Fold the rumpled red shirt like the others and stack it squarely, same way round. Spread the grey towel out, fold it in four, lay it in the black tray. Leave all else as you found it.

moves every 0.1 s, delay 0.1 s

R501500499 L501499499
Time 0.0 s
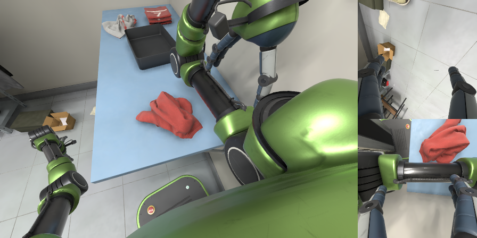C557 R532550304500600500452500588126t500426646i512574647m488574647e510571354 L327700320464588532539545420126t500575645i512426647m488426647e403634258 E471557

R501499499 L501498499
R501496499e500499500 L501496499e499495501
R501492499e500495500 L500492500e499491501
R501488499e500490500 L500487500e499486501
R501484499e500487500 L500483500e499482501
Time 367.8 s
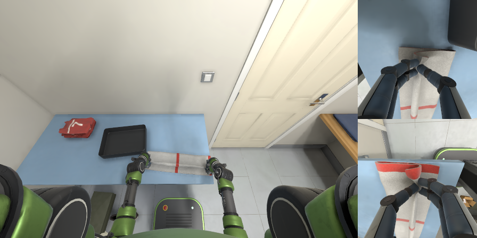C554 R553741314488598516508517402000t500495645i512509645m488509647e555654210 L448741324503598518509482598000t500507645i512495646m488495647e449656216 E500554

R500499497516505495500 L500499498518496503500
R500499497517504495500 L500499499518497503500
R500499498517504496500 L500499498518497503500
R500499497517503496500 L500499499518497503500
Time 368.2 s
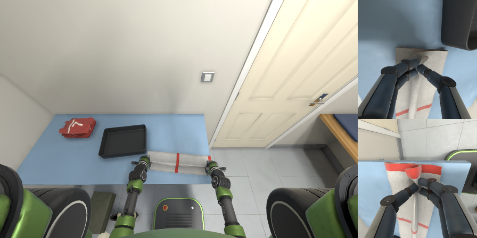C554 R553741314494594534505534406000t500495645i512509645m488508647e558652204 L448740324499593537507463593000t500507645i512495646m488495647e448655211 E500554

R501499498517503496500 L500499498518497503500
R500499498517502496500 L500499499518498503500
R500499498518501496500 L500499499518499502500
R500499498518501497500 L500500499518499502500
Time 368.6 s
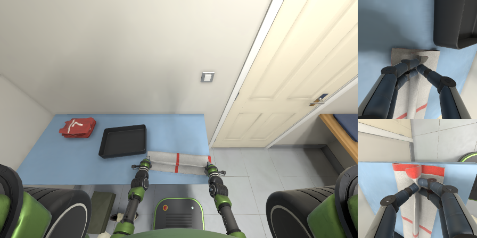C554 R554740314499587549504549413000t500495645i512509645m488508647e562651202 L447740324495585552506448585000t500507645i512495646m488495647e446654208 E500554

R500499498518501497500 L500500499518499502500
R501499498518501497500 L500500499518499502500
R501500498518500497500 L499500499518499502500
R501500498518500497500 L499500500518499501500
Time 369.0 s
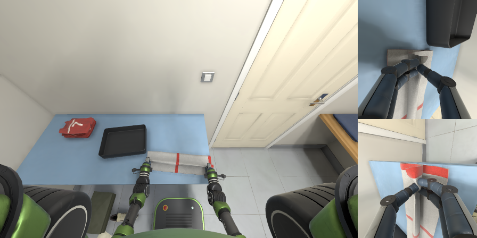C554 R554739314502574567505567426000t500495645i512509645m488508646e567651202 L448739324492571570507430572000t500507645i512496646m488495647e444654209 E500554

R500500499516500498500 L499500500517500501500
R500500499514500498500 L499500501514500501500
R501500499511500499500 L500500500511500501500
R501500499509500499500 L500500500508500500500
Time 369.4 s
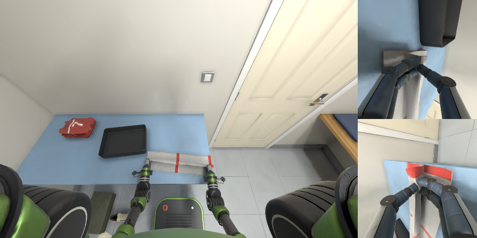C554 R554739314503562578507578438000t500495645i512509645m488508646e569652206 L447739324491558581507420559000t500507645i512496646m488495647e444655213 E500554

hold
hold
hold
hold
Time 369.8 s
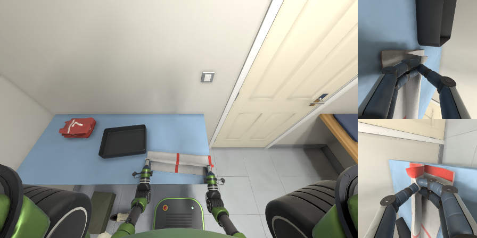C554 R554739314503558581507581442000t500495645i512509645m488508646e569653208 L448739324492555583507417555000t500507645i512496646m488495647e444656214 E500554

L499500500500499500500t500471482
Rt500519488i500488495m500483492 Lt500480487i500513492m500516491
Rt500501496i500499499m500497497 Lt500497496i500499498m500500497
Rt500489500i500507502m500508500 Lt500509500i500489501m500489500
Rt500488500i500509502m500510500 Lt500511501i500487501m500488500
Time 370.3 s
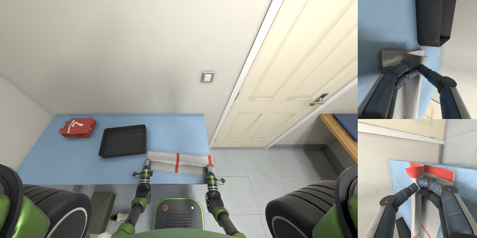C554 R554739314503558581507581442000t500492644i512509644m488509646e569653208 L447739324491555583507417555000t500508644i512493645m488493646e444656214 E500554

Rt500488501i500509502m500510501 Lt500511502i500488502m500488501
Rt500495501i500504501m500504501 Lt500505501i500495501m500495501
Ri500501500 Lt500501500i500499500
R500500500t500501500m500499500 Li500501500m500501500
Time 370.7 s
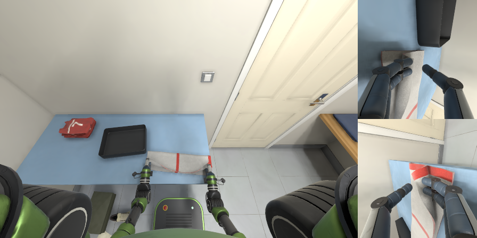C554 R554739314504558581507581442020t500481645i512518647m488518647e569653208 L447739324491555583507417555020t500519646i512482647m488482647e444656214 E500554

hold
hold
R500500498498500500500 L500500498498500500500
R500501495496500500500 L500501496496500500500
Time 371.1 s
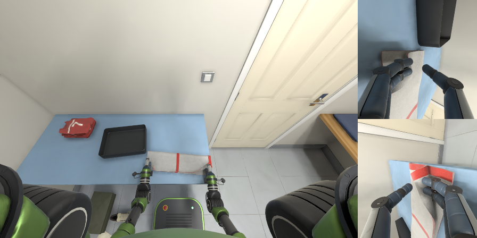C554 R554739314504558581507581442019t500481645i512517646m488517647e569653207 L447739324491555583507417555019t500519645i512483647m488483647e444656214 E500554

R500501492493499500500 L500502492494501500500
R500502488490499501500 L500502489491501500500
R500502486487499501500 L500502485488501500500
R500502483485499501500 L500502483486501500500
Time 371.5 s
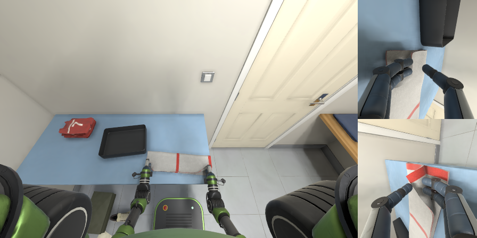C554 R554740311503565576507576435019t500481645i512517646m488517647e569651203 L447739322492561579507421561019t500519645i512483647m488483647e444654210 E500554

R500502481483499501500 L500503481484501500500
R500503480483498501500 L500503481484501500500
R500503481483499502500 L500503481484501499500
R500502483483499502500 L500502482484501499500
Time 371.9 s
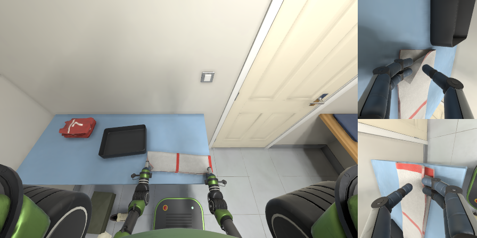C554 R554741305501577563508563423019t500481645i512517646m488517647e569647196 L447741316492573567508433574019t500519645i512483647m488483647e443651203 E500554

R501497489483500503500 L500497487484501499500
R502491496483501503500 L500490494484500499500
R504485502483502504500 L499485498484500498500
R505482504483503505500 L500482501484501497500
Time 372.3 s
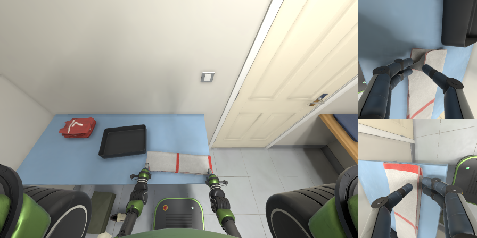C554 R554741301499587550506550413019t500481645i512517646m488517647e565646193 L447740311493583555508445583019t500519645i512483647m488483647e444650199 E500554

R505480505483502505500 L500480501484502497500
R505480505483501506500 L500480501484502498500
R505480505483499506500 L500480500484502498500
R505480505483498507500 L499481501484502498500
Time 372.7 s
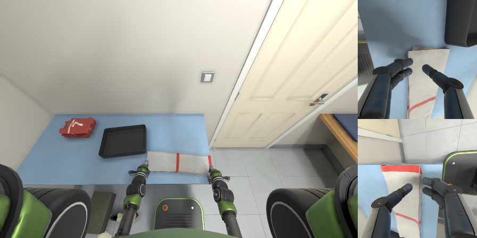C554 R556734302495595530501530405019t500481645i512517646m488517647e555646193 L447734311497593538508463592019t500518645i512483647m488483647e448649198 E500554

R504482505485497506500 L499482501485502497500
R504484504487497505500 L499484501487503497500
R503488502490497504500 L500488501490503498500
R503491502492498503500 L500491500493502499500
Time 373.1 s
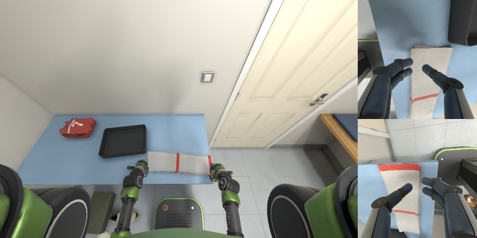C554 R557729303489598516502516401019t500481645i512517646m488517647e551648197 L447729311500597524509476597019t500518645i512483647m488483647e450650200 E500554

L500495500495501499500
hold
L500499500
hold
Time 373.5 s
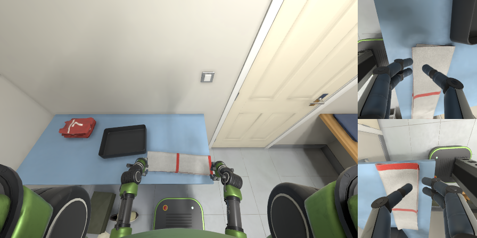C554 R558727303486599508504509400019t500481645i512517646m488517647e549649200 L447727311502598517511483598019t500519645i512483647m488483647e451651201 E500554

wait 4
R500500501
L500500500
hold
hold
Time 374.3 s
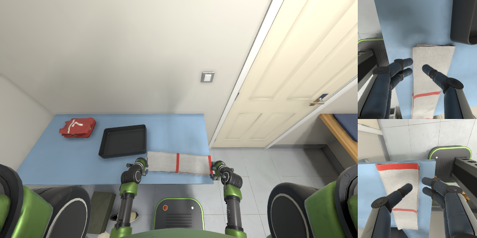C554 R558727304486599508504509400019t500481645i512517646m488517647e549650200 L447727311502599517511483598019t500519645i512483647m488483647e451651202 E500554

hold
R500500501500499500500 L500500501500503500500t500509500i500491500m500491500
R499499504500498500500 L500500502500505501500t500517500i500483500m500483500
R499497508 L499500503500509501500t500516500i500484500m500484500
R499496512501497499500 L499500504499512501500
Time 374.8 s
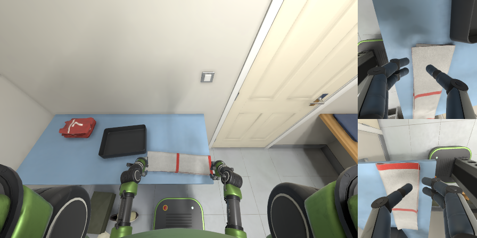C554 R557727305486599508505509401019t500481645i512517646m488517647e550650201 L447727311502599517515483597046t500532645i512469647m488469647e452651202 E500554

R501495515501496499500 L498500505499516501500
R503494518501495498500 L498500507499519501500
R505493519501495499500 L498499508499521501500
R507492520501495498500 L499499509499522501500
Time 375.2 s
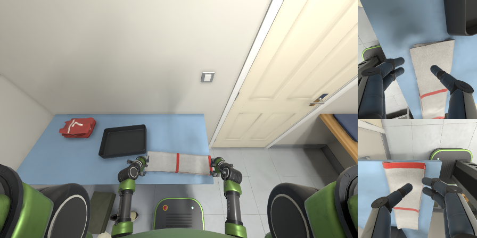C554 R558725309487599509509510401019t500481645i512517646m488517647e550651204 L447727313503599515531484594054t500536645i512465647m488465647e454652205 E500554

R509492520501495499500 L498499508499522501500
R511492519501495498500 L498499508499522501500
R513492517501495498500 L498499508499522501500
R515492516501495498500 L498499509499522501500
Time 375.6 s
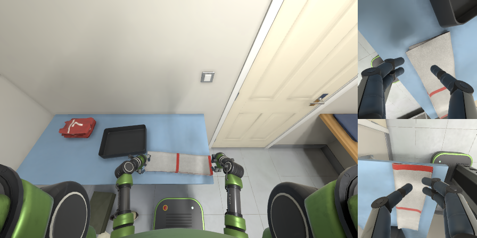C554 R561723315488599509515511402019t500481645i512517646m488517647e551654210 L446727315506599513553486584054t500536645i512465647m488465647e456654211 E500554

R517492515501495499500 L498500508499522501500
R518492514501495499500 L498500508499521501500
R520492512501494498500 L498500508499521501500
R521491511502493498500 L498500508498522501500
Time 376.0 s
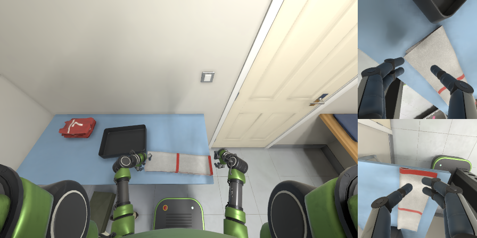C554 R567720321489599509522512403019t500481645i512517646m488517647e550656217 L445727318507599510574488566054t500536645i512465647m488465647e455657220 E500554

R525491511502492497500 L498501509498522501500
R529491511502491497500 L498502509498522501500
R534491512502491497500 L497503509499522501500
R538491512502491497500 L498505509499522501500
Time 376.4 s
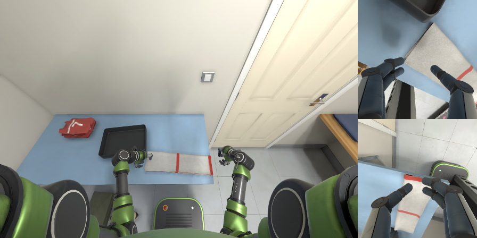C554 R576717325491599511531513406019t500481645i512517646m488517647e550658224 L445728321508599507588490546054t500536645i512465647m488465647e452659229 E500554

R542491513502491497500 L498506509499521501500
R545491513501491497500 L498507510498521501500
R547491513501491497500 L498507509498521501500
R547491512501491497500 L498508509499520501500
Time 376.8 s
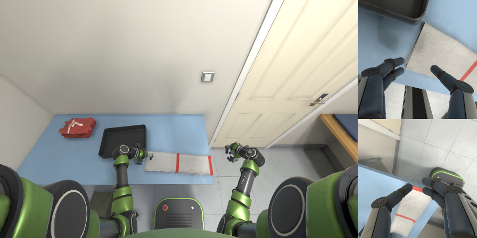C555 R589715329493599512541514410019t500481645i512517646m488517647e553659235 L444730324508600503597492524054t500536645i512465647m488465647e449660238 E500554

R544492510502492497500 L498507507499518501500
R538492508502493498500 L498506506499515501500
R530494505501495498500 L498504504499511501500
R522495504 L499503503500508501500
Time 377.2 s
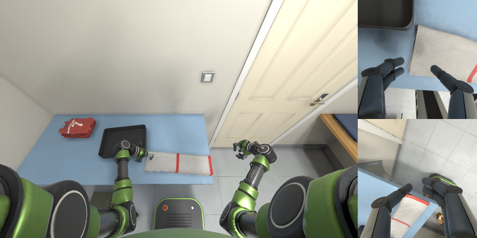C555 R602712332494599513549514414019t500481645i512517646m488517647e559660243 L443732326507600501600493506054t500536645i512465647m488465647e447660244 E500554

R513497502500498499500 L499502502500505500500
L500501500
hold
hold
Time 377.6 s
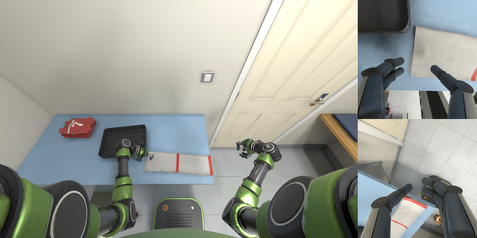C555 R606712333495599513550514415019t500481645i512517646m488517647e561660245 L443733327507600500600493502054t500536645i512465647m488465647e446660246 E500554

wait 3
L499499498
R499499498
hold
hold
R500499499
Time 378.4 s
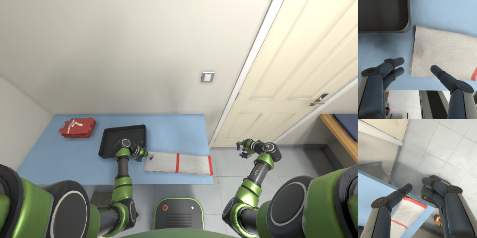C555 R606712333495599513550514415019t500481645i512517646m488517647e561660245 L443733327507600500600493502054t500536645i512465647m488465647e446660246 E500554

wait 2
L500503500
L501508500
L502515500
L502520500
L502524500
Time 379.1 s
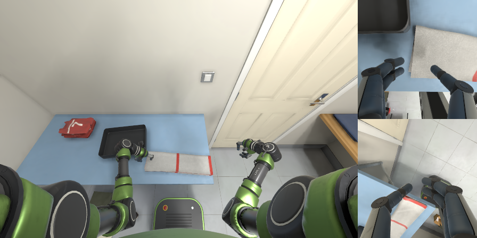C555 R606712333495599513550514415019t500481645i512517646m488517647e561660245 L444736327507600500600493502054t500536645i512465647m488465647e446660247 E500554

L503524500
L503521499
L502517499
L501510499
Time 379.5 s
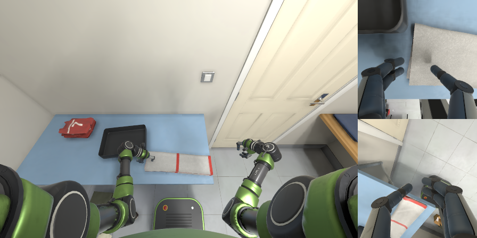C555 R606712333495599513550514415019t500481645i512517646m488517647e561660245 L444743327507600500600493502054t500536645i512465647m488465647e445660249 E500554

hold
hold
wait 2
L500501499
L500502499
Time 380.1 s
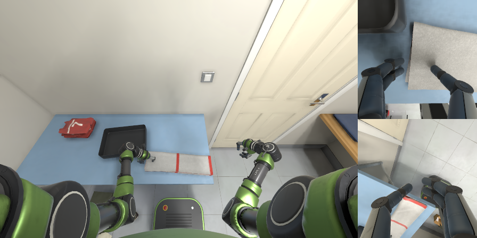C555 R606712333495599513550514415019t500481645i512517646m488517647e561660245 L445745327507600500600493502054t500536645i512465647m488465647e445659249 E500554

hold
L500502499
L500503499
L500503499
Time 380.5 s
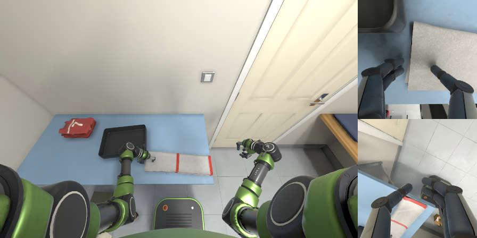C555 R606712333495599513550514415019t500481645i512517646m488517647e561660245 L445746327507600500600493502054t500536645i512465647m488465647e445659250 E500554

L500503499
L500503499
L500503499
L500503499
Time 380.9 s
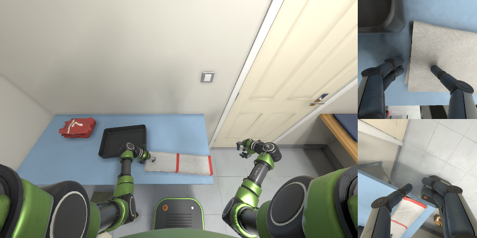C555 R606712333495599513550514415019t500481645i512517646m488517647e561660245 L445747327507600500600493502054t500536645i512465647m488465647e445659250 E500554

hold
hold
hold
Lt500495500i500505500m500505500
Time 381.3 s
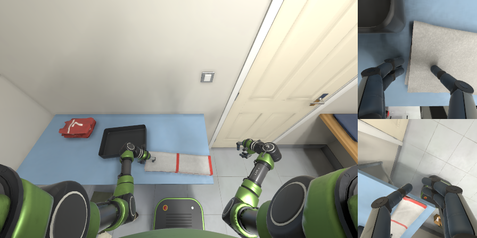C554 R606712333495599513550514415019t500481645i512517646m488517647e561660246 L445747328507600500600493502054t500536645i512465647m488465646e445659251 E500554

hold
Lt500495500i500505500m500505500
Lt500495500i500505500m500505500
Lt500495500i500505500m500505500
Lt500495500i500505500m500505500
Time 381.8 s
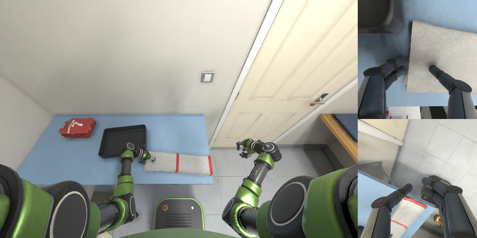C555 R606712333495599513550514415019t500481645i512517646m488517647e561660245 L445747328507600500600493502044t500532645i512471647m488471647e445659250 E500554

L499502498t500495500i500505500m500505500
Lt500495500i500505500m500505500
L499503499t500495500i500505500m500505500
Lt500495500i500505500m500505500
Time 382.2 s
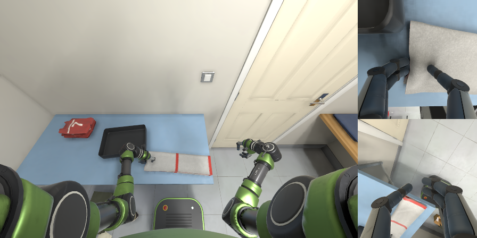C555 R606712333495599513550514415019t500481645i512517646m488517647e561660245 L445747328507600500600493502035t500528645i512476647m488476646e445659251 E500554

L499502499t500499500i500505500m500505500
L499502498i500505500m500505500
Lt500501500i500505500m500505500
Li500505500m500505500
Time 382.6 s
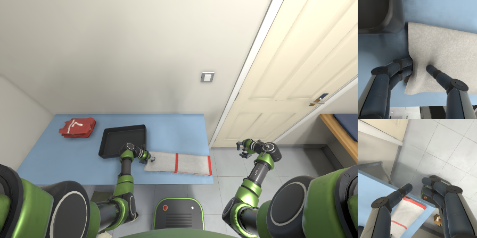C554 R606712333495599513550514415019t500481645i512517646m488517647e561660245 L445748328508600500600492502028t500527645i512481647m488482647e445659251 E500554

Li500505500m500505500
L500503498i500505500m500505500
Li500505500m500505500
L500502498i500505500m500505500
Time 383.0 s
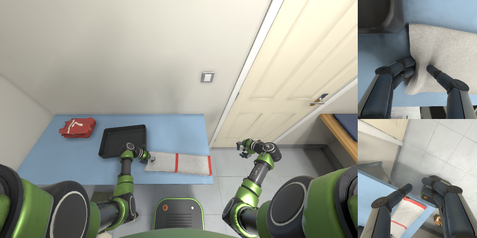C555 R606712333495599513550514415019t500481645i512517646m488517647e561660245 L445748328508600501600492502023t500528645i512488647m488488647e445659251 E500554

Li500506500m500505500
Li500506500m500506500
L499503498i500506500m500506500
Li500506499m500506499
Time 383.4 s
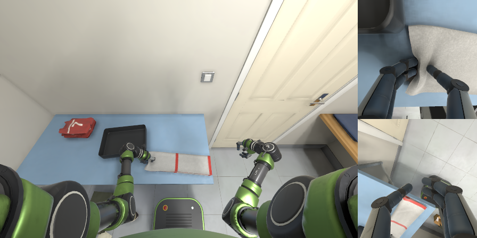C555 R606712333495599513550514415019t500481645i512517646m488517647e561660245 L445748328508600500600492502017t500528645i512493647m488493647e445659251 E500554

Lt500499500i500502499m500502499
L500502498t500487497i500510495m500509495
Lt500476491i500517490m500517490
Lt500469487i500522487m500522487
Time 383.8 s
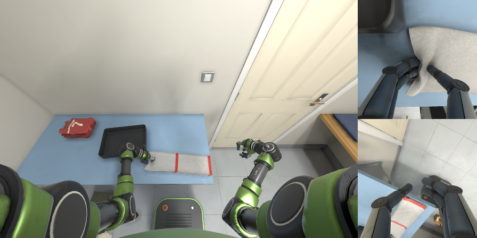C554 R606712333495599513550514415019t500481645i512517646m488517647e561660245 L445748328508600501600492502009t500525644i512498646m488499645e445659251 E500554

Lm500518490
L499502498
hold
Li500518490
hold
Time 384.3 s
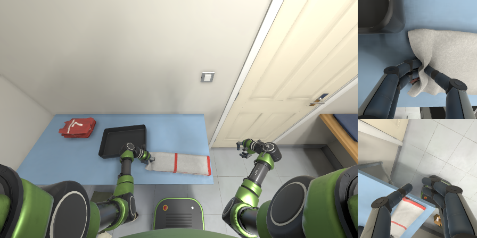C555 R606712333495599513550514415019t500481645i512517646m488517647e561660245 L445748328507600500600493502002t500521643i512501644m488502644e445659251 E500554

L500503499
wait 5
L500498498500500501500
L501493498
L502485498
L504478498500500501500
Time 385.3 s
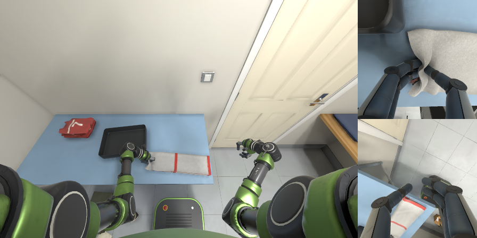C555 R606712333495599513550514415019t500481645i512517646m488517647e561660245 L445747327507600500600493502002t500521643i512501644m488502644e445659250 E500554

L506473499i500518489
L509472498500500501500
L511473498500501501500
L513474498500501502500
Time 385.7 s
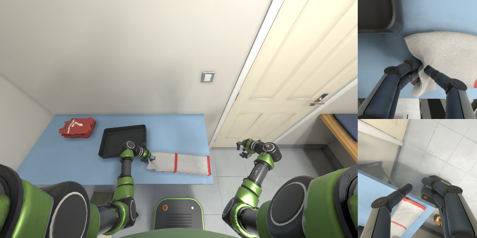C555 R606712333495599513550514415019t500481645i512517646m488517647e561660245 L447740327506600500600494502002t500520643i512501644m488502644e446660247 E500554

L515476498
L516478498500500502500
L515482498
L512486498500500501500
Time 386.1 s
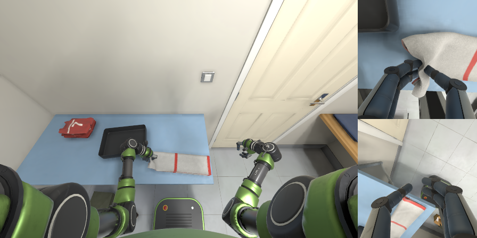C555 R606712333495599513550514415019t500481645i512517646m488517647e561660245 L451732327504600500600496501002t500520643i512501644m488502644e447660243 E500554

L508491498
hold
hold
hold
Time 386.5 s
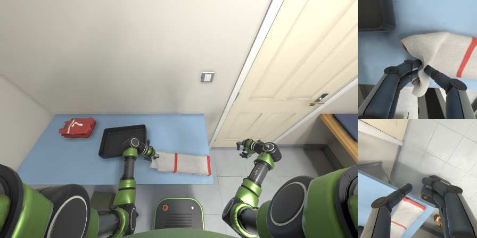C555 R606712333495599513550514415019t500481645i512517646m488517647e561660245 L454728327502600500600498501002t500520643i512501644m488502644e447660242 E500554

hold
L502497499
L506493499
L511489498500501501500
L516485498500501502500
L521481498
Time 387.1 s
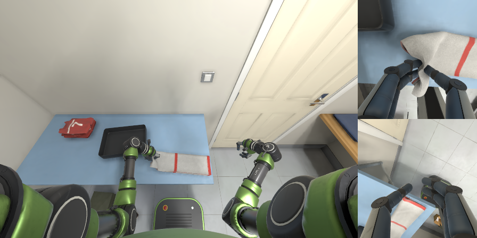C555 R606712333495599513550514415019t500481645i512517646m488517647e561660245 L457726326502600500600498500002t500520643i512501644m488502644e448660241 E500554

L526479498501501502500
L530479497501501503500
L533480497500501503500
L534482496500501504500
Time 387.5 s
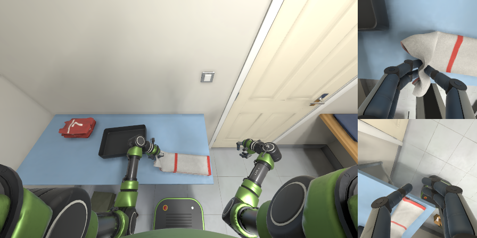C555 R606712333495599513550514415019t500481645i512517646m488517647e561660245 L464721326499600501600501500002t500520643i512501644m488502644e447660240 E500554

L535484496500501504500
L536486496500501504500
L537487496500501504500i500519489
L537489496500501503500
